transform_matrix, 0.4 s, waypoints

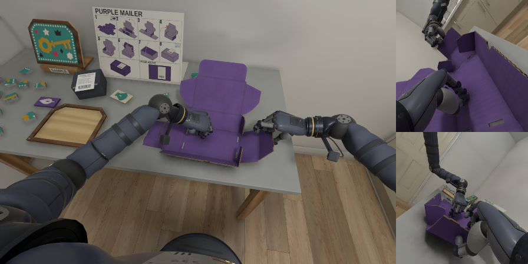R 507 -128 88, 3 59 -80, 3 80 59, 30, tips 16 16 107, 16 78 107, 6 44 74, -10 40 66, -22 39 60. L 523 71 17, 23 -13 -97, -9 98 -15, 0, tips 12 -40 120, 23 -43 123, 6 -50 125, -10 -42 60, -21 -40 55. Base. Camera 119 13 603, 58 11 -81, 19 -98 0
right matrix: -0.999 0.035 0.027 0.507 0.044 0.804 0.594 -0.128 -0.001 0.594 -0.804 0.088; gripper: 0.030; thumb: 0.016 0.016 0.107; index: 0.016 0.078 0.107; middle: 0.006 0.044 0.074; ring: -0.010 0.040 0.066; little: -0.022 0.039 0.060
left matrix: -0.970 -0.089 0.225 0.523 -0.120 0.984 -0.129 0.071 -0.210 -0.152 -0.966 0.017; gripper: 0.000; thumb: 0.012 -0.040 0.120; index: 0.023 -0.043 0.123; middle: 0.006 -0.050 0.125; ring: -0.010 -0.042 0.060; little: -0.021 -0.040 0.055
base: 0.000 0.000 0.000

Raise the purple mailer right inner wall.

right matrix: -0.999 0.038 0.021 0.509 0.043 0.875 0.482 -0.069 0.000 0.482 -0.876 0.120; middle: 0.006 0.043 0.074; little: -0.021 0.039 0.060
left matrix: -0.972 -0.087 0.216 0.521 -0.115 0.986 -0.121 0.073 -0.202 -0.143 -0.969 0.005; gripper: 0.001; thumb: 0.013 -0.040 0.121; index: 0.028 -0.053 0.126; middle: 0.006 -0.048 0.125; ring: -0.010 -0.041 0.060
